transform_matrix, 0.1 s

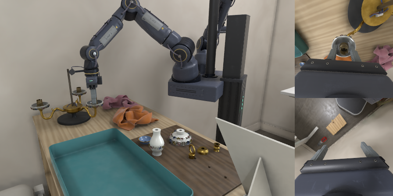R 43 -440 346, 0 0 -100, 87 50 0, 110. L 369 547 127, 0 0 -100, 67 -74 0, 41. Base. Camera -373 1233 430, 51 -81 -29, -85 -53 -2
right matrix: -0.500 0.866 0.001 0.043 0.866 0.500 0.000 -0.440 0.000 0.001 -1.000 0.346; gripper: 0.110
left matrix: 0.738 0.674 -0.001 0.369 0.674 -0.738 -0.001 0.547 -0.001 0.000 -1.000 0.127; gripper: 0.041
base: 0.000 0.000 0.000

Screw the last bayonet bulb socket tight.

left matrix: 0.738 0.674 -0.001 0.369 0.674 -0.738 -0.001 0.547 -0.002 0.000 -1.000 0.127; gripper: 0.001
